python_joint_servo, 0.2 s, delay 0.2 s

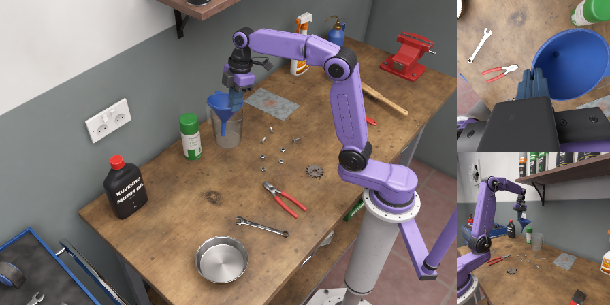R joints 26 5 13 82 12 82 -60, 461 -212 291, 15 15 -98, 47 -88 -6, 5. Camera 494 779 1101, -1 -70 -71, -100 4 -3
arm.servo_j([0.455, 0.082, 0.222, 1.431, 0.203, 1.439, -1.048])
arm.gripper.move(0.005)

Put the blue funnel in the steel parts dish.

arm.servo_j([0.334, 0.089, 0.199, 1.583, 0.360, 1.355, -0.737])
arm.gripper.move(0.000)
